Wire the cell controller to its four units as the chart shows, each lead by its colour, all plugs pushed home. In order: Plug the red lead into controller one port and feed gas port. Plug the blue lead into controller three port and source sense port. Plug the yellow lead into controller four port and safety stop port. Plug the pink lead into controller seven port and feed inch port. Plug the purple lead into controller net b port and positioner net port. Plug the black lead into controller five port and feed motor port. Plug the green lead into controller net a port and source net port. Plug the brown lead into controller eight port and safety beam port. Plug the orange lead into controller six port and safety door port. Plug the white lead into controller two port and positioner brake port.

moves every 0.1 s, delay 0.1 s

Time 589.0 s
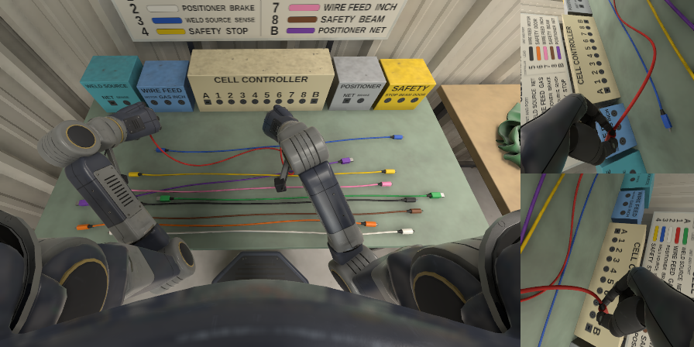C563 R516621349546565561416511553003t515534625i516559626m507545565r490542558l479541552e551630259 L420620350459567561413490452003t515466624i516440625m507456566r490458558l478459553e448630262 E500563

R452507516499486500500t502514495i502487495m500500498r500501498 L497508515499510502500
R452509516498486500500t502515495i502485495e493490529 L498510515499510502500
R453510516498485499500e492489529 L498512515499510501500
R455511516498486499500e490488527 L498512515499510501500
R455512516498486500500 L498512515499510502500
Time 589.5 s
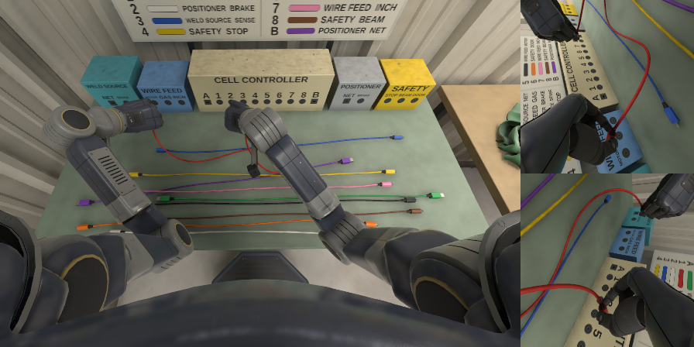C563 R488626359531566568405515528002t515535624i516559626m507545563r490543556l478542551e546626275 L419625359470568567405487470003t515466624i516440625m507456566r490458558l478459553e446627271 E500563

R458512517499487500500 L498513516499510502500
R462515519499488500500 L498516517498510502500
R467518521498488500500 L498518519498510502500
R480522524498491500500 L499522523499510501500i501507498
R493524526499495501500 L499523526499509500500t500493499i501508498m500500499r500500499
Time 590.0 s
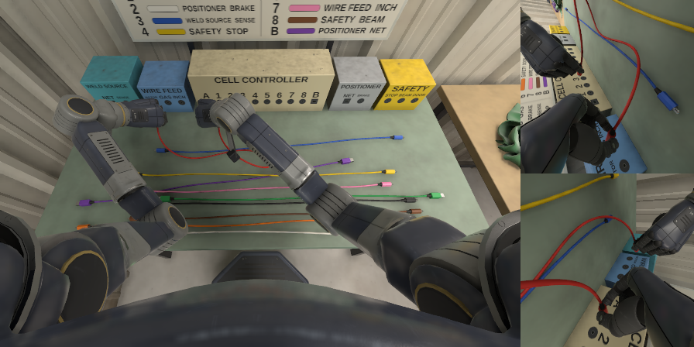C563 R465634370516569571402518504002t515535624i516559626m507545563r490543556l478542551e539617289 L418634369481569570402483490003t515466624i516440625m507456566r490458558l478459553e442624280 E500563

R500517526 L500515525499506500500t500491498i501510497m500500498l501500499
R502507524 L501505522t501490497i502511497r500499498e497489519
R502501514 L501500513t501488496i502512496
Rt501512496i502487495 Lt501490497i502510497m500499499
Rt501508498i502491497 Lt500492498i501509497l500499499
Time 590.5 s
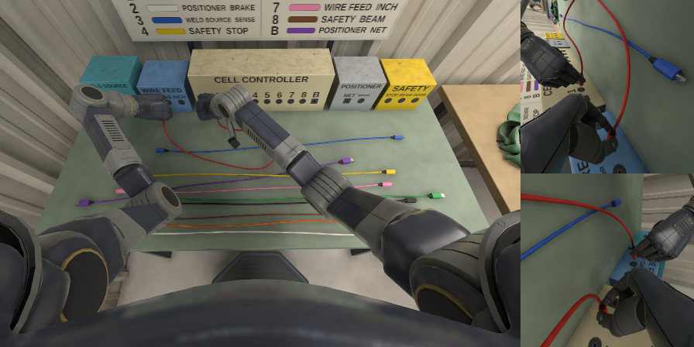C563 R463642382512570571402518500002t515535624i516559626m507545563r490543556l478542551e536612295 L418642382488570570401483500002t516466624i516441626m507456564r490457557l478459552e439618289 E500563

Rt501507498i501493498m500500501r500500501 Lt500495499i501506498
Rt501508498r500499501l500500501 Lm500501501r500500501l500500501
Rm500500502 Li501505498r500501501
Rr500499501l501499501 Lm500501502
R502499499500499500500 L502499499
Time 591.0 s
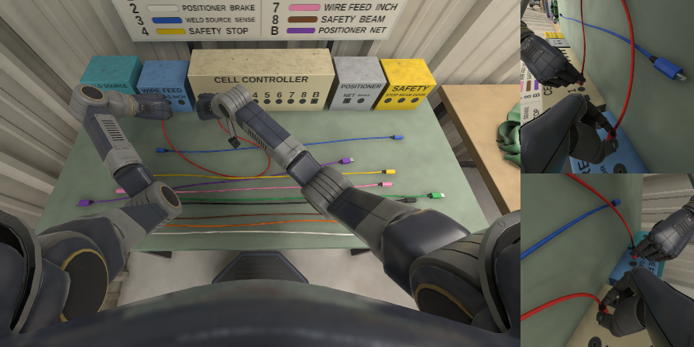C563 R463641382512569571402517500003t515534624i516559626m507545564r490542557l478542552e536612295 L417641382487570570401483499003t515467624i516441625m507456564r490457557l478458552e439618289 E500563

hold
hold
hold
R501499502498501500500t501511497i502488496 L501499502499500500500t500491497i501510497r500500501l501501501
R502499505497501500500t502514496i503485495m500500499r500501499 L500498505497500500500t501488496i502512496m500499499r500499500l501500500
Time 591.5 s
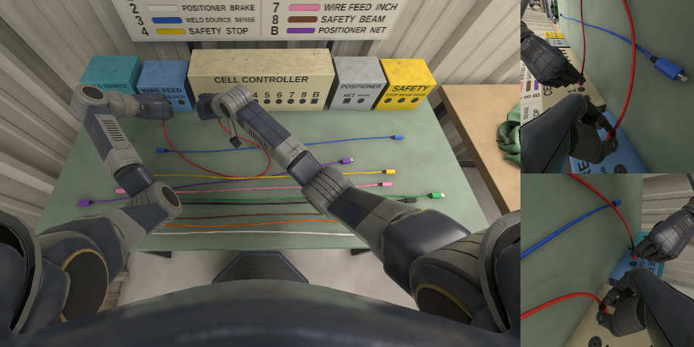C563 R463641382511570571402517499003t515534624i516559626m507545565r490542558l479541552e537612295 L418642382487570570401483499003t515466624i516441625m507456565r490458557l478458552e440618289 E500563

R502498505497501500500l500501499 L500498506496500500500r500499499l500500499
R501499504497501500500t502514495m500500498r500501498 L501499505497500500500i502513496m500499498
R501499503498500501500 L501499503r500500498
R502499503 L501498502
R502499503500500500500 L501498502
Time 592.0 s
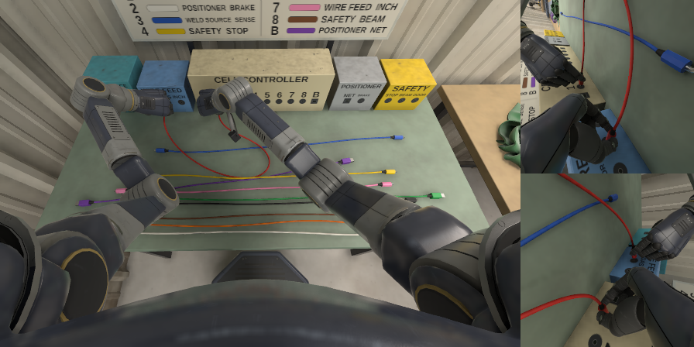C563 R463642385512573567401517499002t515535624i517559626m507545563r490543556l478542551e535609298 L418642385487573567401483500003t516465624i516441625m507455563r490457557l478459551e438615293 E500563

R502499503 L501499503
R501499503 L500499504t500487495i502514495
R501499505t502515495i502484494 L500499505t500484494i503516494
R502499506t502518494i502481493 L500499507t500482493i504519492
R502500506t502521492i503479491 L500499508t500479492i504522491
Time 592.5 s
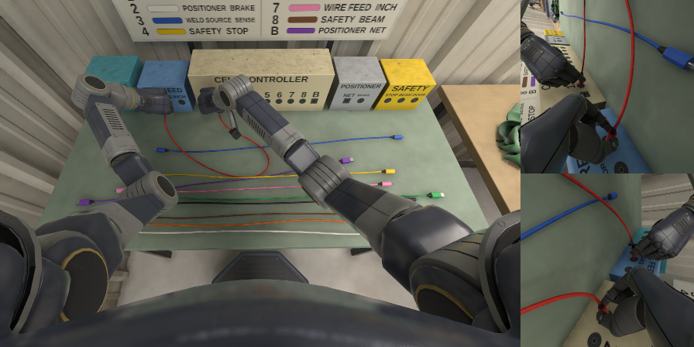C563 R463641387512574567402517499002t516535624i517559626m507545563r490543556l478542551e534607300 L418642387488574566401483500002t517465624i516441625m507455563r490457556l478459551e438614295 E500563

R502500507t502524491i503476490 L500498508t499477491i503524489
R502500507t502526489i501474487 L500498509t498474489i502527487
R502500507t501529487i498471485 L500499510
R502500509i503471486 L499499512t499475489
Rt502528488 L499498512
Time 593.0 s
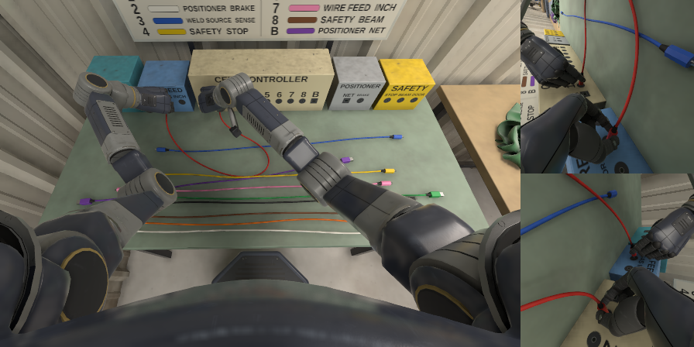C563 R463641389512574566402517499001t517535624i517558626m507545563r490543556l478542551e534606302 L418642388488574566401483501001t519464623i517441625m507455563r490457556l478459551e437613297 E500563

R503500507
hold
hold
hold
Lt493479491
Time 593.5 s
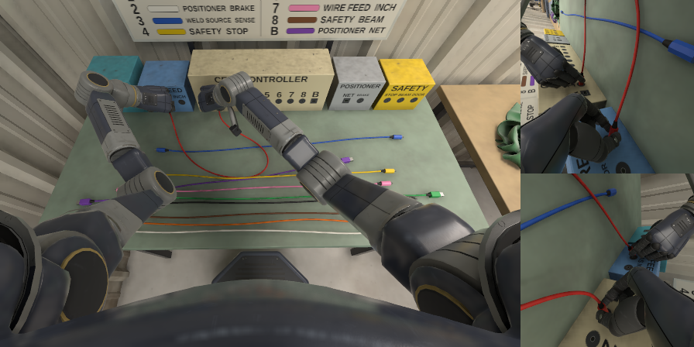C563 R463641390512574566402517498001t517535624i516558626m507545563r490543556l478542551e533605302 L418642390488574566401483501000t526461622i516441625m507455563r490457556l478459551e437613297 E500563

R504500506 Lt491481492
hold
Rt501521492i503478491 Lt489484493i505526488
R503500505t500507498i501492498 L499499501500500500500t487487495i504523490
R502500503t499499500i499501500 L498498499t487489496i504521491
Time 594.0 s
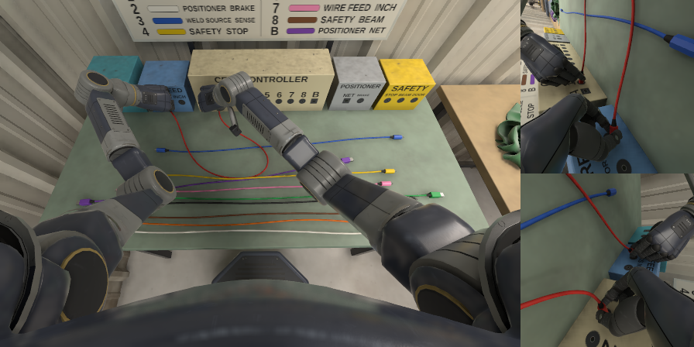C563 R463641390512574566401517498001t518535624i518559626m507545563r490543556l478542551e533605302 L418642390487574566401483500000t528460622i516441625m507455563r490457556l478459551e437613297 E500563

Rt499498500i497502499 L499498496t487490497i503519492
Rt499497500i499502499 L500499494i500518493
Rt500496500i499503500 L501499492t489489496i501516494
Rt498494500i498506500m500499505r500498503l500499501 L502498490
Rt498496500i498505500m500498507r500497504l501498506 L502498492t495488496i502515495
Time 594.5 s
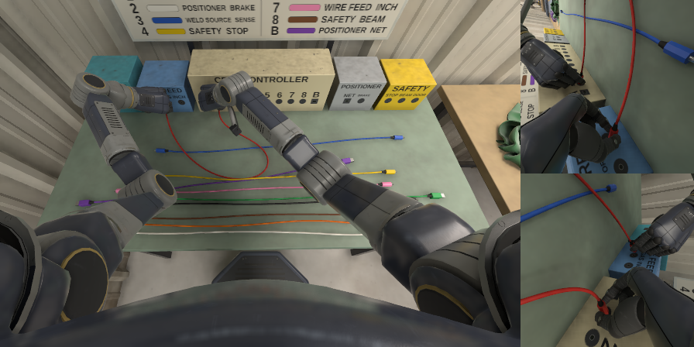C563 R463641390512573567402517499007t517532624i517562626m507545563r490543556l478542551e534605301 L417642386487574566401483500001t521464624i516441625m507455563r490457556l478459551e437614294 E500563

Ri499502499m500499505r500498506 Lt500492498i502510497l500499499
Rl500499503 L501499500t501496499i501506498l501499500
Rm500500502l500500502 Lt502495499m499500501r500500501l501500501
Rr500500502l500500502 L501499501
Rm500500502r500500502 Lm500501502r500501502
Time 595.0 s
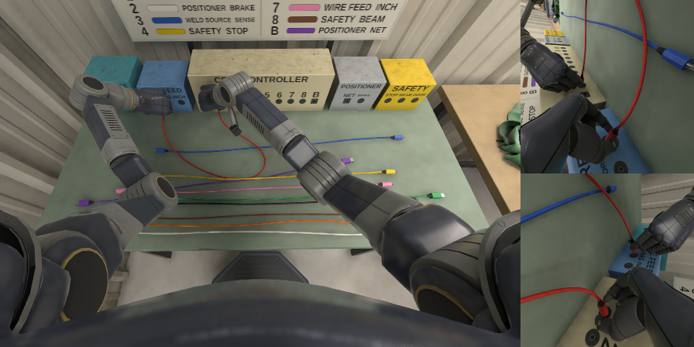C563 R463641389512573567402517499012t516528624i515566625m507543569r490540563l479539557e534605301 L417641385488574566401483500003t517466624i516441625m507455563r490457556l478458551e438615293 E500563

Rm500500502r500500502l500500502
Rm500500502r500500502
Rm499500502 Li500505499l500501501
Rm499500502
R501499498t499500500m500501502 L501499498
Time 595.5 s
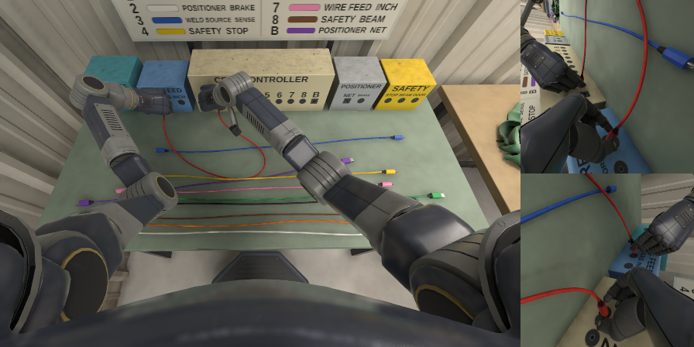C563 R463641389512573567402517499012t516528624i515566625m507543572r490540566l478539560e534605301 L417641385488574566401483500003t518466624i516441625m507456565r490458558l478459552e438615293 E500563

R501498498 Lt500494498i501507498
hold
hold
hold
L501498499497501500500t502490497i501511497
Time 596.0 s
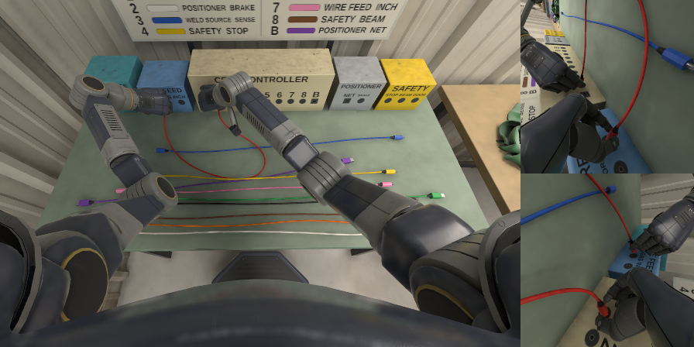C563 R463641389512573567401517499013t515528624i515566625m507544574r490540566l478539560e534606301 L417641385488574566401483500002t518465624i516440626m507456565r490458558l478460553e438615293 E500563

L501497500494501500500t504487496i502513496m500500499r500499499l501499499
L501496501493500500500m500499499
L502497500494501500500t502487496m500499498r500499498l500499499
L502497499495501500500
L501498499496500500500l500500499
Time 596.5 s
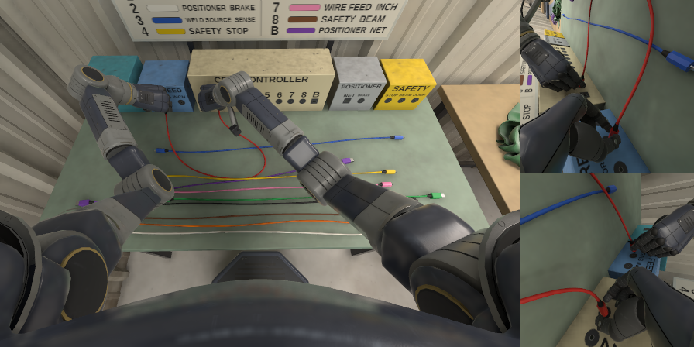C563 R463641389512573567402517499013t515528624i515566625m507544574r490540566l478539560e534606301 L417641385489580559401484503001t522464624i516441626m507455564r490457557l479459552e436611297 E500563

L501499501
L501499503
L501499503
L501498503
L501498503
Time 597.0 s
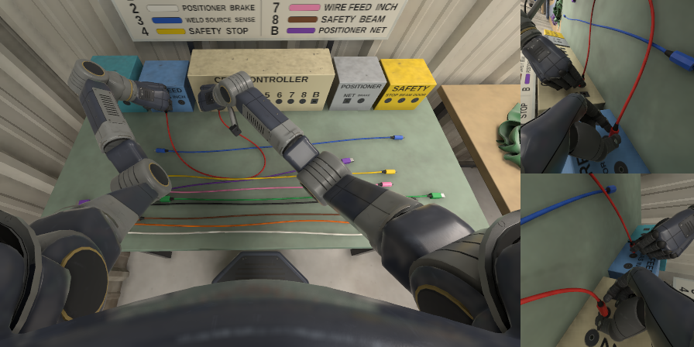C563 R463641389512573567402517499013t515528624i515566625m507544574r490540566l478539560e534606301 L417641387489582556401484504001t523463624i516441626m507455563r490457556l478459551e435609299 E500563

L501499503
L500499504t499486495i503516495
L500499504t498484494i503519493
L500499505t497482492i504522491
L500499505t496481491i505524489
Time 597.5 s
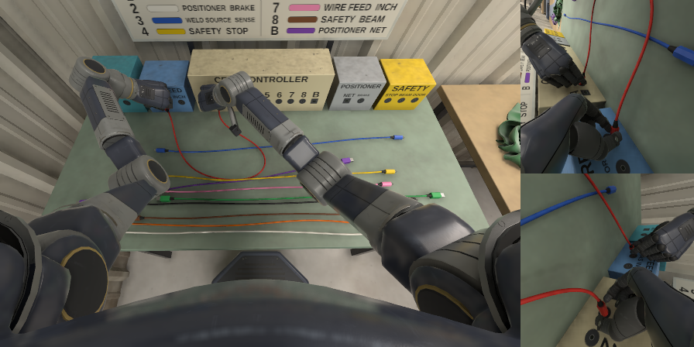C563 R463641389512573567402517499013t515528624i515566625m507544574r490540566l478539560e534606301 L417641389489582556401484504000t526461623i515441626m507455563r490457556l478459551e434608301 E500563

L500498505t494480491i505527488
L501498504t492480491i505528487
L501499503500500500500
Lt490480491
hold
